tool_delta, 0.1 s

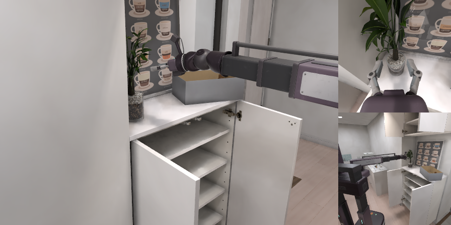R -45 254 1191, -86 25 45, 46 0 89, 52. Camera 483, 0 34 94, 100 -1 0

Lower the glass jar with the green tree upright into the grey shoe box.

R483500504500500500500
